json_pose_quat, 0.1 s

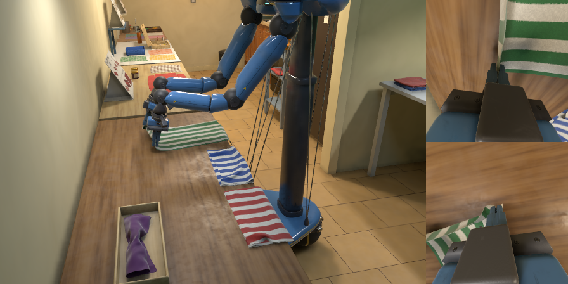R 672 -116 857, 43 0 -90, 0 -100 0, 2. L 638 119 844, 21 0 -98, -98 -1 -21, 6. Base. Camera 669 1637 1540, -18 -89 -42, -98 21 -2
{"right": {"position": [0.672, -0.116, 0.857], "rotation": [0.002, 0.976, 0.002, 0.219], "gripper": 0.002}, "left": {"position": [0.638, 0.119, 0.844], "rotation": [0.074, -0.706, 0.700, -0.075], "gripper": 0.006}, "base": [0.000, 0.000, 0.000]}

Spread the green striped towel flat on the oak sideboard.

{"right": {"position": [0.674, -0.116, 0.855]}, "left": {"position": [0.641, 0.119, 0.843], "gripper": 0.000}}
